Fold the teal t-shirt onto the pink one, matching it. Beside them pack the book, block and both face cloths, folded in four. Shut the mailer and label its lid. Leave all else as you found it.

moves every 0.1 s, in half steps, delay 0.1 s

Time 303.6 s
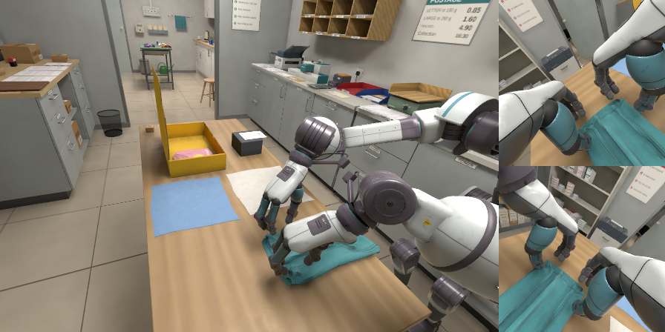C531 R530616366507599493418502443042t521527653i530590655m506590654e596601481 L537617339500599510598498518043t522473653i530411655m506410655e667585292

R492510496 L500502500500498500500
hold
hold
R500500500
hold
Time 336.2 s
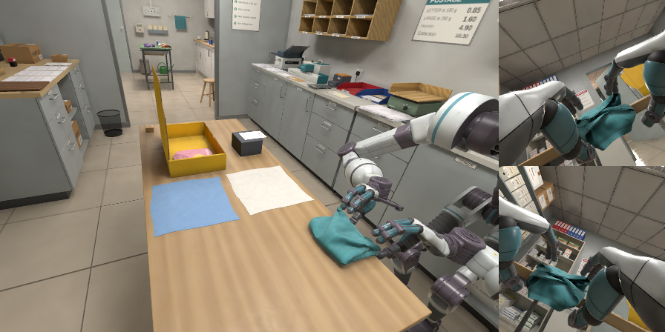C531 R593628393432546443461411475086t521505653i530611655m505611654e657647543 L606628365412546490545589510083t521494653i530390655m506390654e727629274

R467498486496500506500t500495500i500505500m500505500 L467498486500500506500t500504500i500496500m500496500
R475498491496500504500t500498500i500502499m500502500 L475498491498500504500t500501500i500498500m500498500
R488494495t500497500i500503499m501503500 L488494495t500504500i500495500m500495500
R496492498502500498500t501501500i500501500m501499500 L496492500500500498500t500501500i500499500m500499500
R500490500502500496500i500498500m500499500 L500490502502500496500
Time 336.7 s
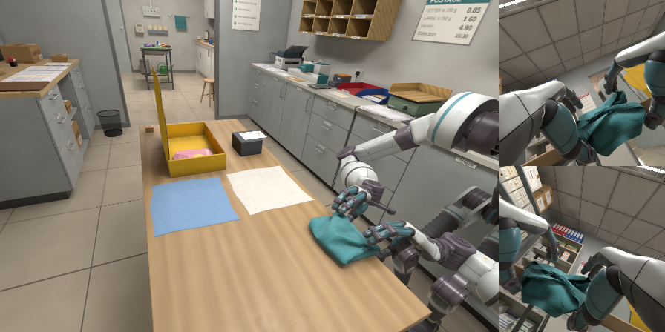C531 R585627389430541441466409477096t521500653i530616654m506616654e655650538 L598627362410541490541591509093t521498653i530385655m505386654e724627274

R500490500502500496500t501508501i500493501m500496500 L500488502502500496500t500498500m500502500
R500488498502500496500t500502500i500497500 L500486502502500496500t500499500m500501500
R502486496504500496500t500503500i500497500m500496500e478482501 L498486502500500496500t500494500i499504500m500502500
R502484496504500496500t499502499i500497499m500496500e476482501 L498486502500500496500t500499500i500501500
R502484498502500496500t499500500i500499500m500499500e480486499 L500486502502500496500t500497500i500504500m500504500
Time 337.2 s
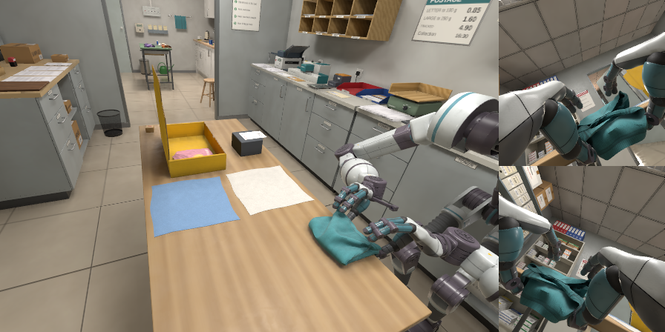C531 R585625389432545443462411475087t522504654i530612655m506612654e651647539 L597624362411545490544589510091t521497653i530386655m505386654e723626274

R500492500t500511500i500493500m500495500e490492499 L500492502500500496500t500495500i500504500m500502500
R500496500t500501500i500499500m500499500 Lt500485500i500510500m500504499
L500498500500500500500t500499500i500501500m500502500
Lt500504500
Lt500506500
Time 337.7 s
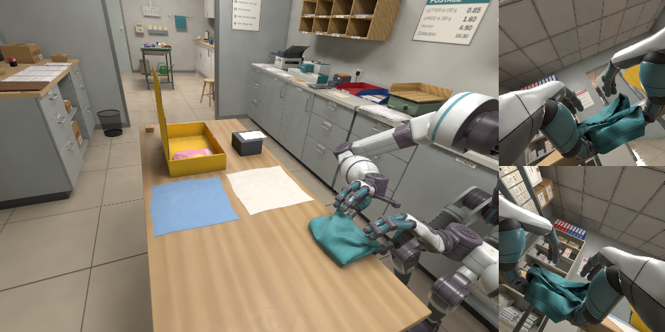C531 R585623389432547443461412474079t521508653i530608654m506609654e648645539 L597622362412547490546588510075t522488653i530395655m506391654e722625273

hold
Lt500501500
hold
R500500498500498498500t500502500i500498500m500497500 L498500502502502498500t500497500i500502500m500502500
R498502496502496492500t500505500i500496500m500498500 L496502504504504492500t500496500i500503500
R498502494505494486500t500501500i500499500m500499500 L494502504507506488500t500500499i500501500m500501500
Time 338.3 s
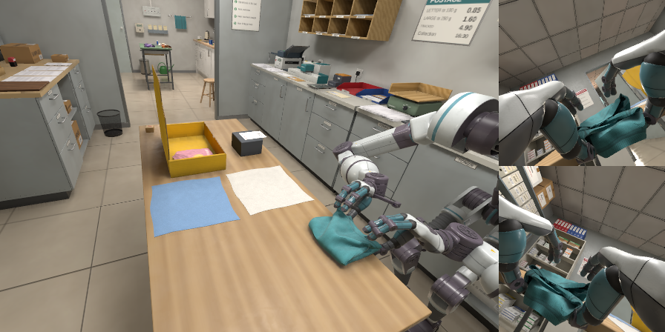C531 R586623388433547443460412474081t521507653i530608654m506608654e648645539 L597622363412547491546588511082t521493653i530392655m506391654e721625273

R500502494505494486500t500502500i500497500m500497500 L496504504509506488500t500498500i500503500m500503500
R500502494503494486500t500504500i500495500m500495500 L496504504509506488500t500495500i500505500m500505500e497480490
R498502496503494486500m500495500 L496504504507508486500m500505500
R498504498505492486500t500504500i500495500m500495500 L496502502507508486500t500495500i500505500m500505500
R498504498505492484500t500504500m500495500 L498504500509506486500t500496500i500504500m500505500
